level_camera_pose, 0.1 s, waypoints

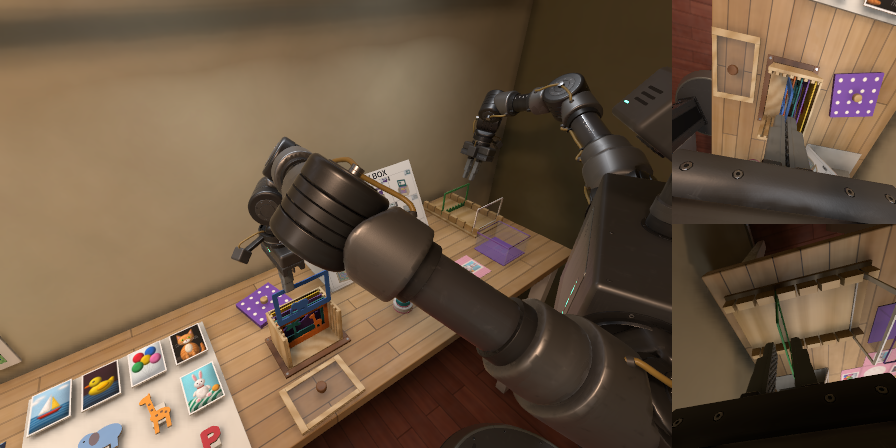R 478 578 1171, -25 95 -16, 54 0 -84, 18. L -131 498 530, 1 100 0, -54 0 84, 1. Base. Camera 721, -3 55 84, 100 5 0
R619645543475595484554500416018 L467625382501600500446500584001 B500500500

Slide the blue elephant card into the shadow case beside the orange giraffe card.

R619647543474595485554501416018 L467629383501600500446500584000
